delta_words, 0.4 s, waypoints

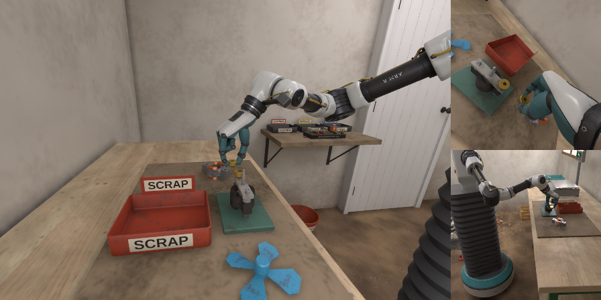R 23 202 514, 0 100 0, -93 0 -37, 10, tips 15 29 124, 15 63 125, 7 45 62, -10 43 56, -22 41 51. Base. Camera 307, 1 31 95, 100 -2 0

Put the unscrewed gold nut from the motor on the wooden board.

R left 4 down 64 away 19 cw 13 close 10t501515496i502487496m500500500r500500500l500500500 B500500500
